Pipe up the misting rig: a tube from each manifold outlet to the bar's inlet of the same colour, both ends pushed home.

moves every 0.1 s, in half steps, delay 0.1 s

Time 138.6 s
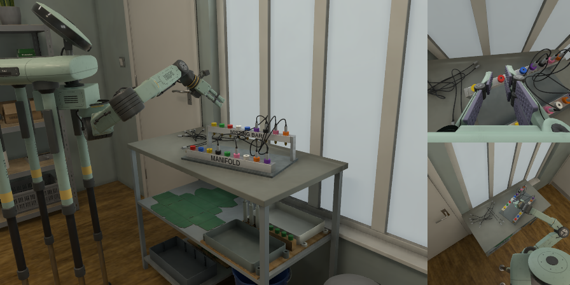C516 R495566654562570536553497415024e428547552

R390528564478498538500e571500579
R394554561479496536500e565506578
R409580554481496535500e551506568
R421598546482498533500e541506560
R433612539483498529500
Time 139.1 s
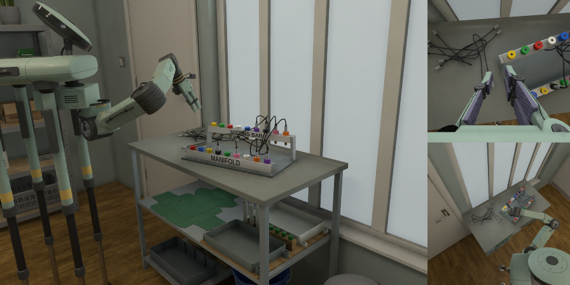C516 R470577668538590523556498417024e440547568

R445620532485498527500
R462612521488498524500
R481594512491498518500
R490568506495498511500
R498544501
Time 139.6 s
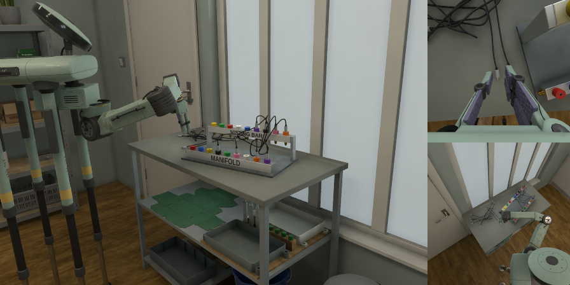C516 R458605676517598511557500418024e449553579

R500522500500500500500
R500512500
hold
hold
hold
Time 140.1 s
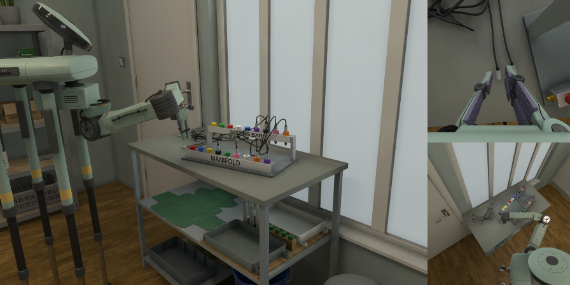C516 R457612676515598510557500418024e450556579

hold
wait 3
R505510505488484516500
R507522512476472529500
R505532512482478522500
R501534504e512524517
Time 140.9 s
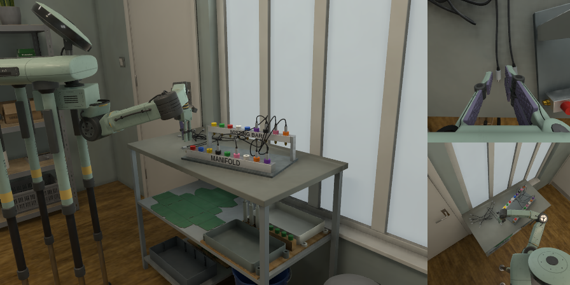C516 R458615678501600501567500426024e453558585

R499536498
R500538500
R500532500
R500520500500500500500
R500510500
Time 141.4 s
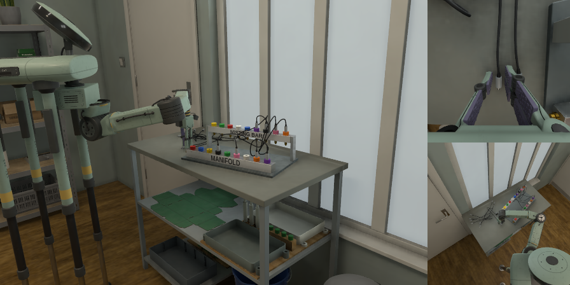C516 R458624677500600500568500427024e455563587

R500504500500500500476
hold
R500500500
hold
hold
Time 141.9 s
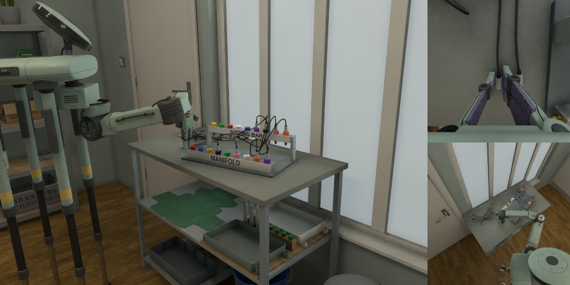C516 R458625677500600500568500427012e455563587

hold
hold
hold
hold
hold
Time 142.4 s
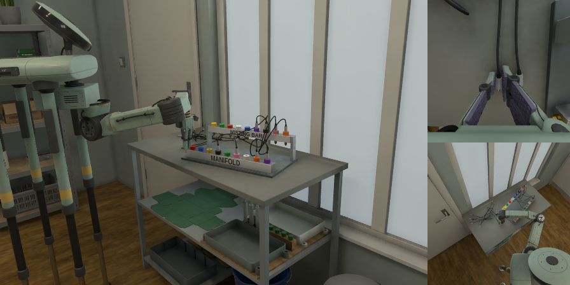C516 R458625677500600500568500427011e455563587

R500474500
R500444502
R501412513
R502392527500498498500
R502378542503490486500
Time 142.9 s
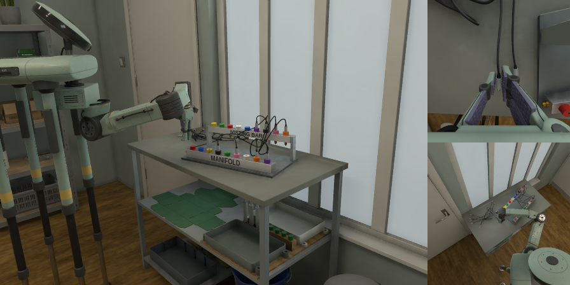C516 R458611679500600500568500427011e454558588

R500376549507482473500
R497376553511478464500e479434534
R497378553512474458500e486456534
R497376553512472451500e489466534
R496382550510474449500e486462534
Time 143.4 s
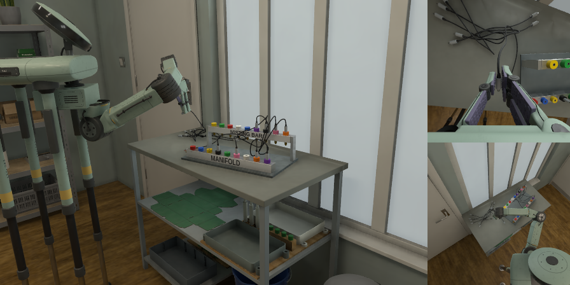C516 R458575694532594512579481442011e450541600

R495382552511474445500e488470534
R496382550511474445500e488474530
R497378547512476441500e491480529
R497376536513478439500e489478518
R495376519512480441500e494488507
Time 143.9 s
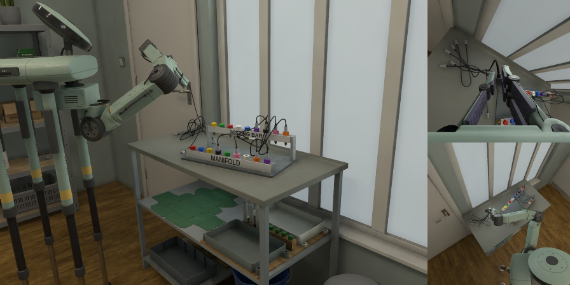C516 R457543706569565532572446456011e447533608

R497372503512484441500e492488492
R499372489514488444500e497498489
R499368479513492448500e493494478
R500366473511494453500e498498485
R500368473512496458500e497496489
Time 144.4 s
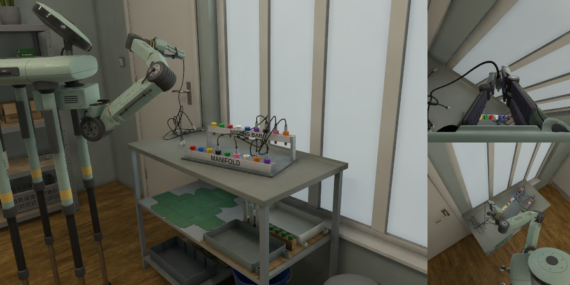C516 R456507703586523545544422455011e445531605

R504382476512498468500e494492490
R503398478508500475500e498498508
R503428486505500487500e502502515
R504456493e500496510
R503476497e495492503
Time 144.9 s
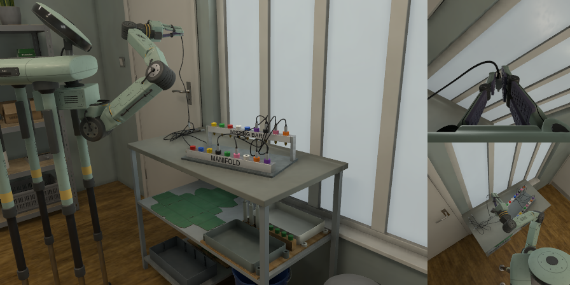C516 R456485699588504547530418451011e445530606

R500488498e496496501
R500496500e498500500
R500498500
hold
hold
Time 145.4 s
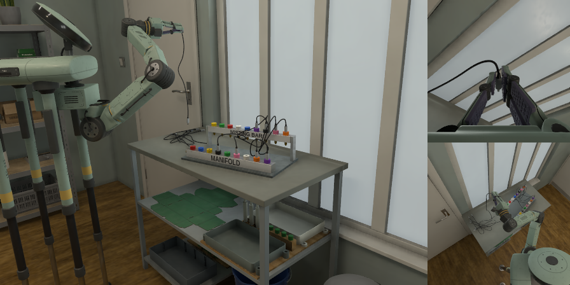C516 R456482698588504547530418451011e444529606

hold
hold
hold
hold
hold
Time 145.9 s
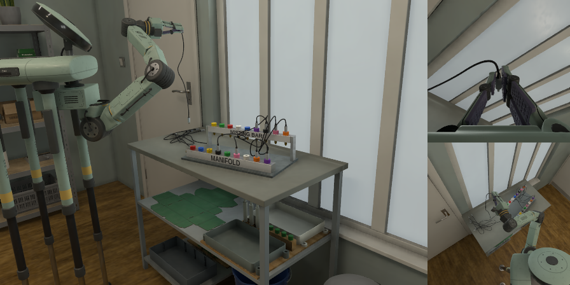C516 R456482698588504547530418451011e444529606

hold
hold
hold
hold
hold
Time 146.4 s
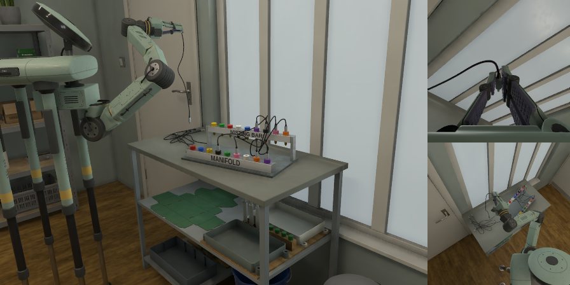C516 R456482698588504547530418451011e444529606

hold
hold
hold
hold
hold
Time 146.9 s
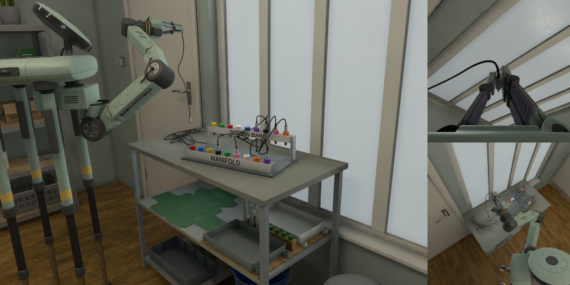C516 R456482698588504547530418451011e444529606

hold
hold
hold
hold
hold
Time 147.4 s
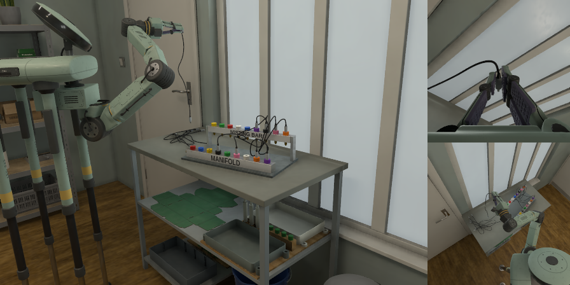C516 R456482698588504547530418451011e444529606

hold
hold
hold
hold
hold
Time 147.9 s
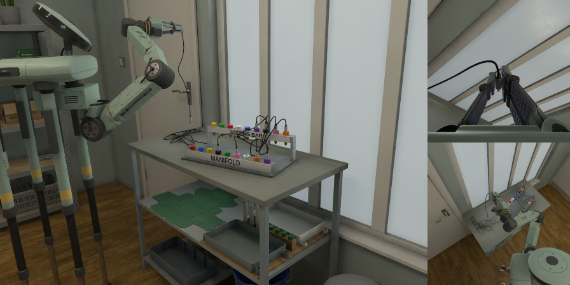C516 R456482698588504547530418451011e444529606

hold
hold
hold
hold
hold
hold
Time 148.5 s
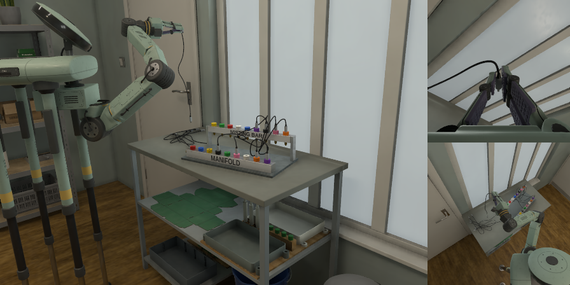C516 R456482698588504547530418451011e444529606

hold
hold
R520512511500500498500
R542526523
R566542535499502496500
R580558542498504491500e526540502
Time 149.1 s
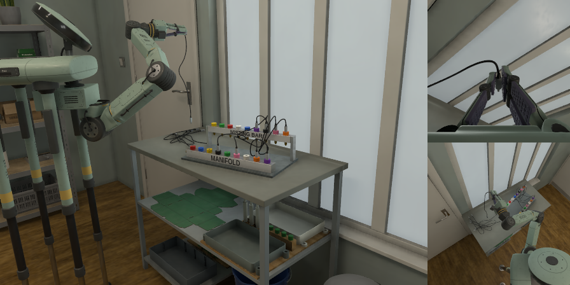C516 R464487703589503546528418451011e446533606

R578582542493506486500e530548497
R562602532490504483500
R548614506483500486500
R541620477478498490500
R544610447477496501500
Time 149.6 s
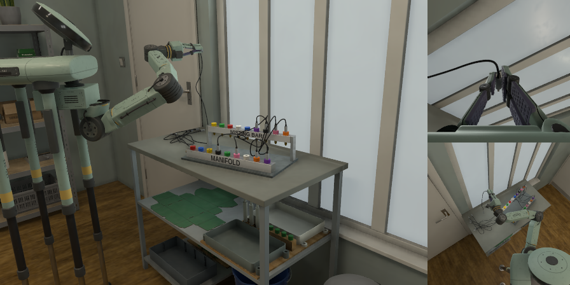C516 R479511708590496544517410459011e452543603

R549594428479496511500
R554582412485494521500
R558574407495494528500
R558570407508492533500
R555568409522490536500
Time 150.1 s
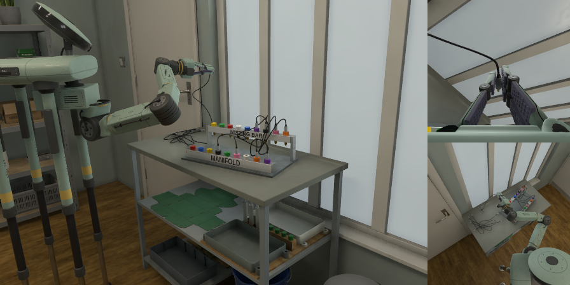C516 R493534687586515548532410470011e451560578

R553566410538490536500
R548562415550492533500
R545564416556494530500
R544566420559498529500
R543568424559500527500
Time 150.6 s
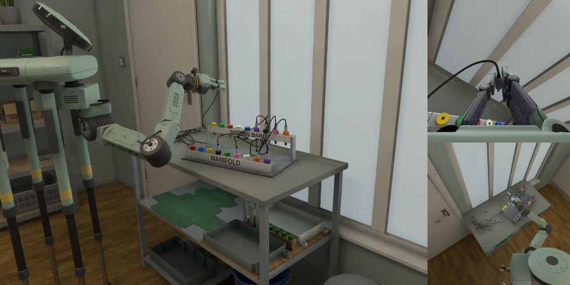C516 R507554661576515563560447440011e439604558

R542574428561500527500
R541584434559500527500
R539592444552500525500
R535592459536500519500
R531582473524500512500
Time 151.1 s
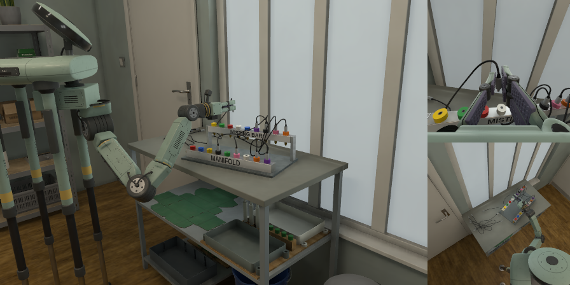C516 R516573646574500567567492426011e424634562

R526556494
R520532509
R514514512
R508506508
hold
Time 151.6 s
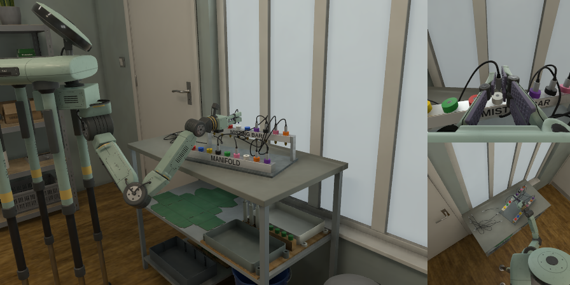C516 R522584645574498567567500426011e418643567

R502500500
hold
R500500500
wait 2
R498506501502500500500
R495514503
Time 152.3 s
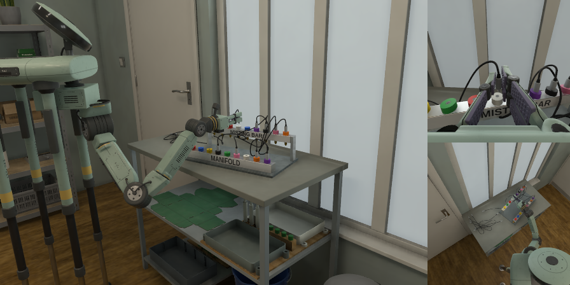C516 R522584646574498567567499426011e418643567

R496516501
R498514500
R500514500
R501518502500500502500
R501524502499500506500
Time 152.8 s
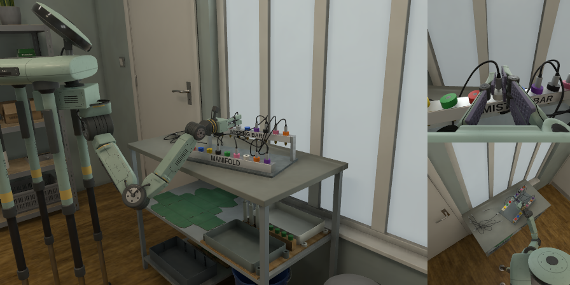C516 R522588646574497567567500426011e416646569

R503530503496500507500
R505536505494500509500
R507536506493498511500
hold
hold
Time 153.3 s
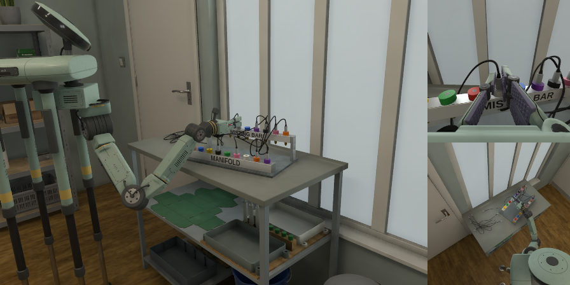C516 R522590646574498567567500426011e415647569

R505524503496500507500
R501514502499500504500
R500506502501500502500
R498498500502500500500
R498496500
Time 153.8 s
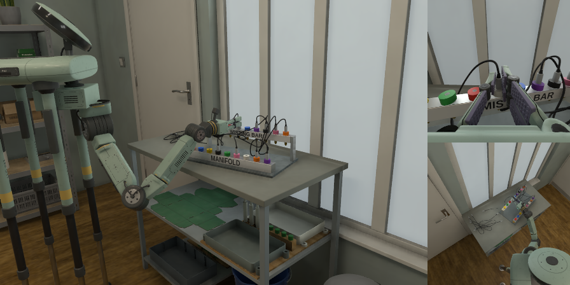C516 R522590646574498567567500426011e415647569

hold
R498496500500500498500
hold
hold
R498496500500500500513
hold
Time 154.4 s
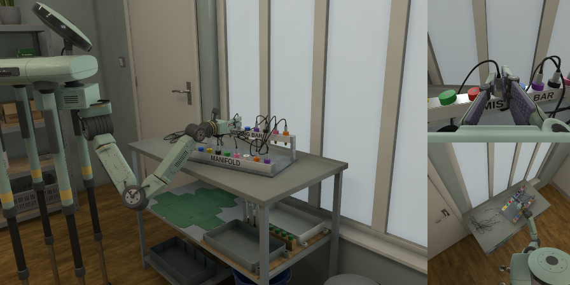C516 R522590646574498567567500426011e415647569

hold
hold
hold
hold
hold
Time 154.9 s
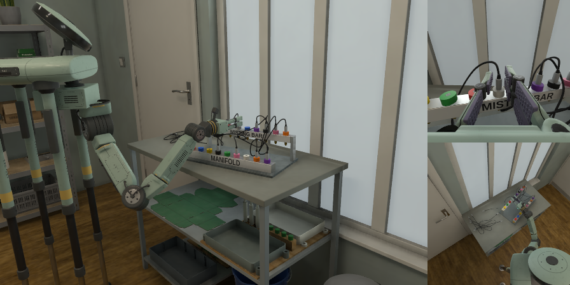C516 R522589646574498567567500426024e415647569

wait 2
R483492486
R468476472
R470438472
R483402484501498502500
R496380493502492517500e573394448
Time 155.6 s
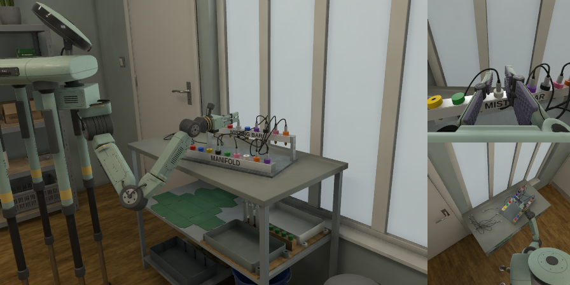C516 R516580641575498567567500425024e414646566

R500374498504488534500e587358447
R502376509505486548500e590336462
R501384523506488559500
R494402548502490566500
R487422571499494570500
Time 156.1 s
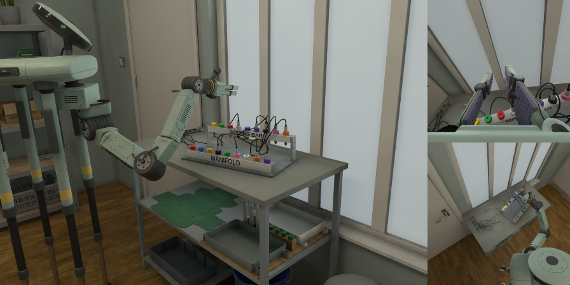C516 R516547646561526575566535434024e439600557

R480446592497500571500
R477466601493506568500
R476488605490510567500
R475502611486516567500
R473514611482522564500
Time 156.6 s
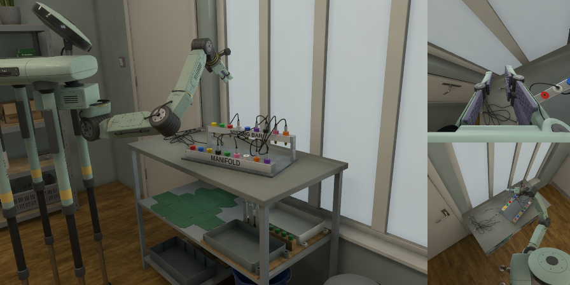C516 R510539673535563569529563428024e452565578

R472520606480526557500
R469522608476532554500e508430628
R469526610475538550500e502438643
R470532606474542545500
R469540602472546540500
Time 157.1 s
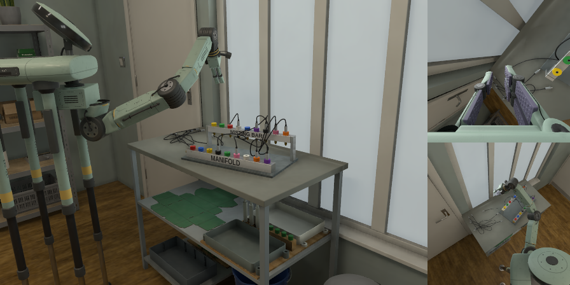C516 R503545698516586548482551416024e454549605

R472558588471550536500
R477580570470554530500
R483600551472552522500
R486612540475550517500
R488624532476550515500
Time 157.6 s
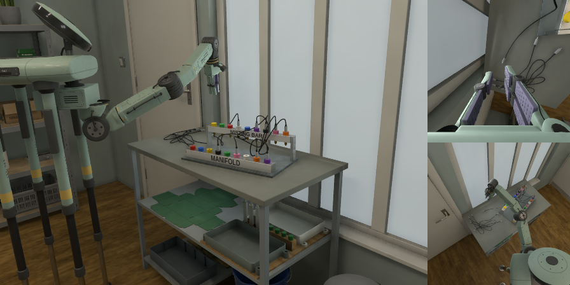C516 R497565718505598519434517427024e449545638

R488626530479548511500
R487628530482544508500
R487628528484538504500
R493612521491522502500
R496596516
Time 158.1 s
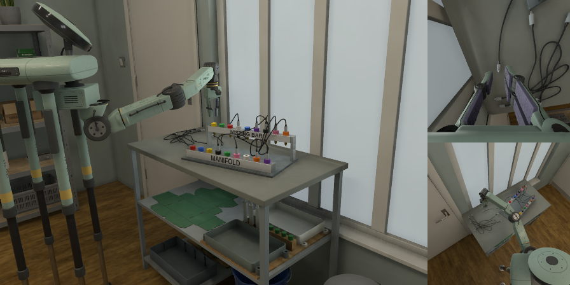C516 R494598726500600500410500457024e451559649

R499568506
R500542502
R500522500
R500512500
R500504500
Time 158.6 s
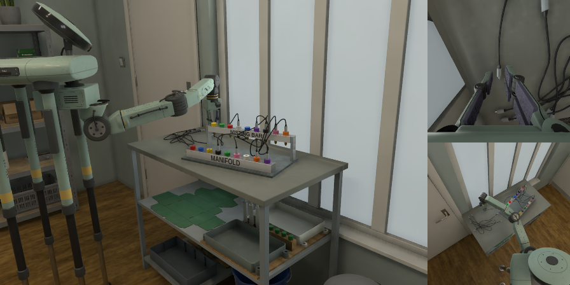C516 R493612727500600500409500458024e453567648

hold
R500500500
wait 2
R499524498500502500500
R499546498e510532494
R500554498498502500500
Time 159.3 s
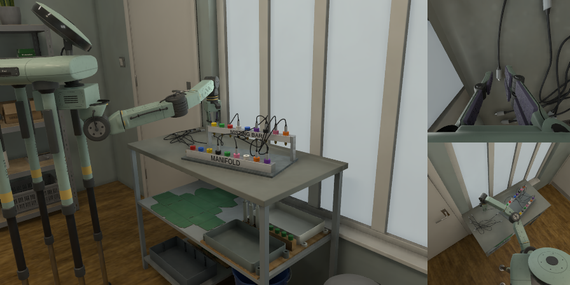C516 R493617727500600500409500459024e454571646

R500546500
R500532500
R500520500
R500510500
hold
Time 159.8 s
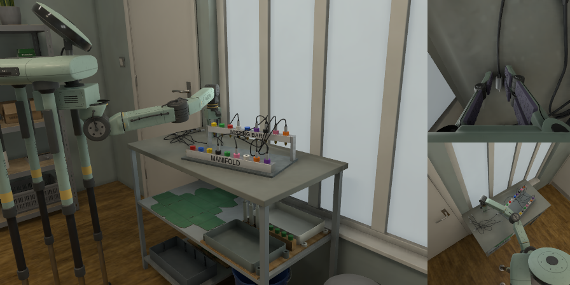C516 R493625727500600500409500459024e455575646

R500502500
R500502500500500500476
hold
hold
hold
hold
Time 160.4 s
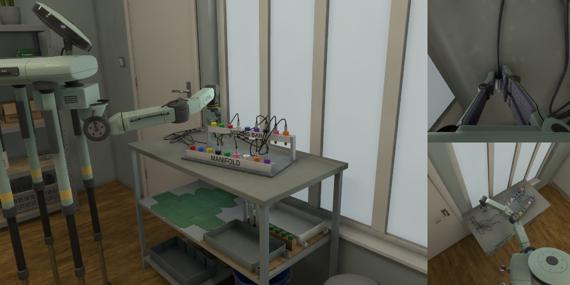C516 R493625727500600500409500459012e455575646

hold
hold
hold
hold
hold
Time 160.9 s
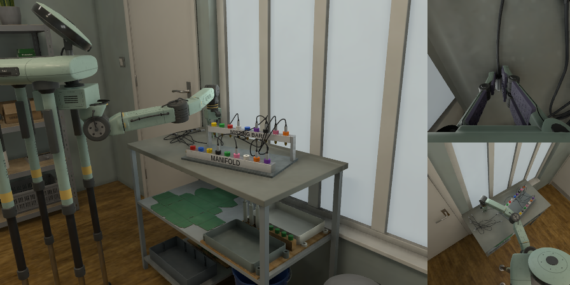C516 R493625727500600500409500459011e455575646

R500474500
R500444498502500499500
R502410492513504491500
R502392482523508481500
R509382465534512471500
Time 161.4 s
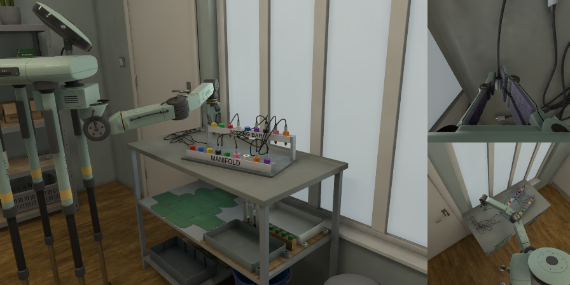C516 R493615726503600503408504460011e455570643

R514384452540512464500
R518388443539500458500
R520392445534488453500e499482370
R522392446527476447500e492490381
R521396449516466442500e486496396
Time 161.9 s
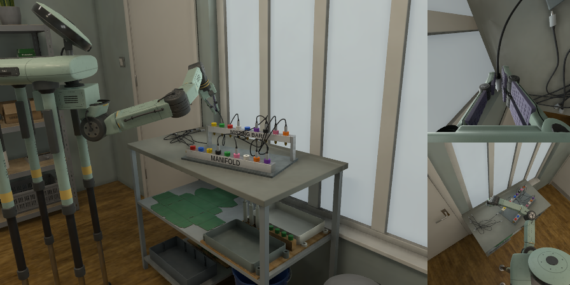C516 R497584714537586534417548471011e458560609

R522398452507464438500e480494405
R520398453502464435500
R520400453496468433500
R518402451492472432500
R517406449487478429500
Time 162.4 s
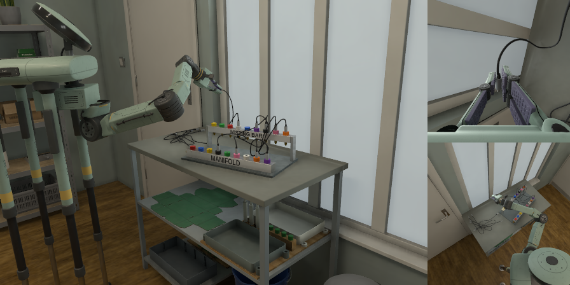C516 R502556701564554555468584456011e453558584

R512410441481484425500
R505424429475492426500
R498440415471498427500e448494417
R492460405468504430500e439500411
R489474394464508436500e428504408
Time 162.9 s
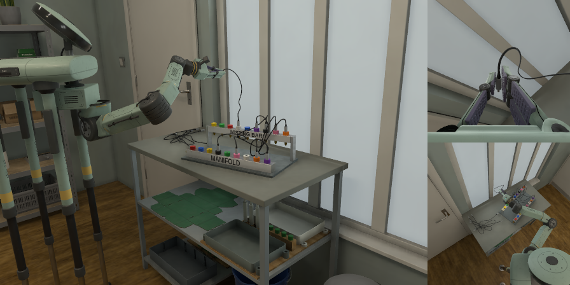C516 R504535683580517558529573438011e442556564

R486482388458508446500e407490407
R487486386451506457500e388474411
R487486377447504464500e364462415
R486486371448504469500e350462424
R487486367464502479500e348474440
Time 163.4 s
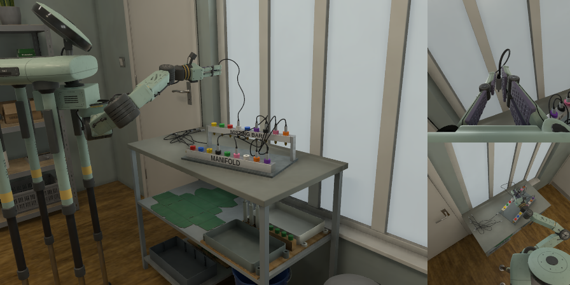C516 R500529650586499551550517415011e407550537

R490490364478502488500e350482455
R498502364e361488470
R511520371e384486486
R532556395500500500500
R551590426
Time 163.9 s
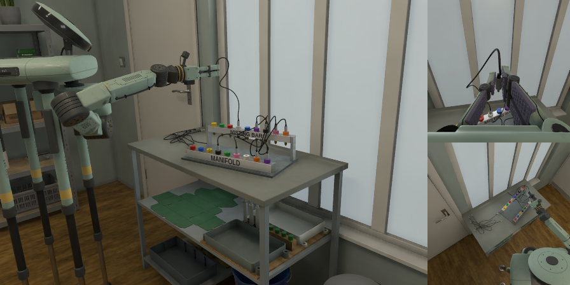C516 R499529618587499550550500413011e378547530

R566614450
R568620465
R565620469e552602490
R561618470e536588495
R550622465e525584498
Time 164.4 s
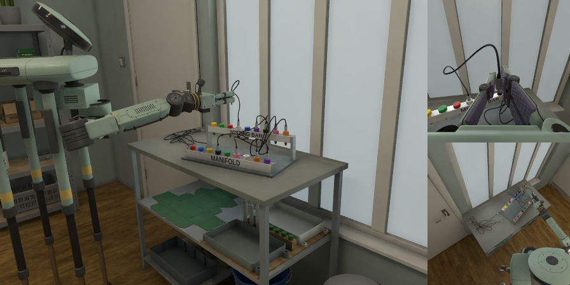C516 R515557604586499550550500414011e386570525

R537628460e508578500
R516626452
R498620448
R496608458
R502586474
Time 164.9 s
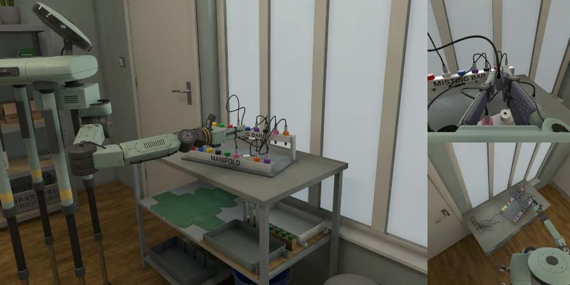C516 R522590593587499550550500413011e386591525

R516554494
R523526508
R518508511
R509502506
R504500501
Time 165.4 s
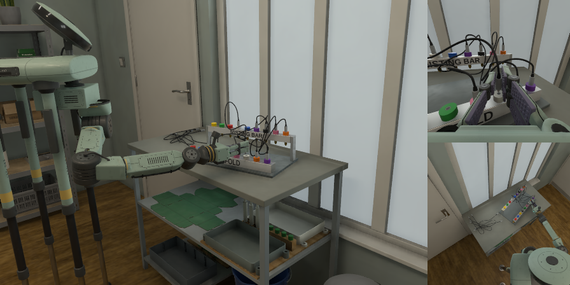C516 R525604591587499550550500413011e389598526

R502500500
hold
hold
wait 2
R501504502499500498500
R501508504499500496500
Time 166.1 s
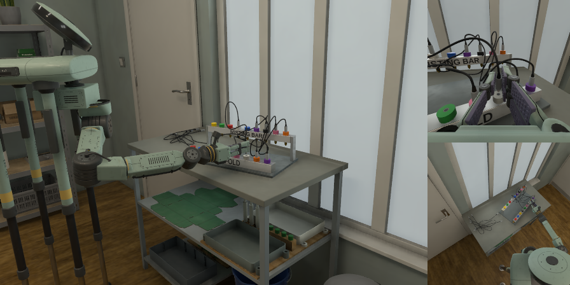C516 R526604591587499550550500413011e389599527

R501510502
R500512500
R500516500
R500520500500500502500
R502526500497500505500
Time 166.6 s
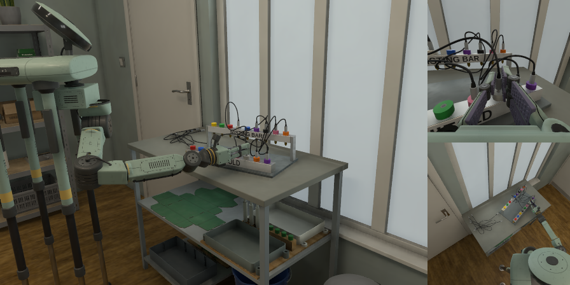C516 R526606591587497550550499413011e389602527

R504534501496500507500
R504540499498500510500
R504546499497502512500
R506546499
R506544499
